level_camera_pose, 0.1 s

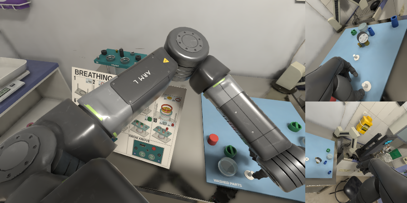R 535 67 -54, 0 100 0, 66 0 75, 96, tips 15 -12 123, 21 106 124, 4 106 125, -13 107 122, -28 104 102. L 336 479 173, -1 100 0, -70 0 -72, 21, tips 15 -22 124, 15 -71 125, 6 -43 74, -10 -40 66, -22 -39 60. Base. Head 41 45. Camera 550, 0 71 71, 100 0 0
R634517236500600500566500575096t500500500i500500500m500500500r500500500l500500500 L584620293499600500430500428021t500500500i500500500m500500500r500500500l500500500 B500500500 E500500

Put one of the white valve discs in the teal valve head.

L584624293500600500430500428021
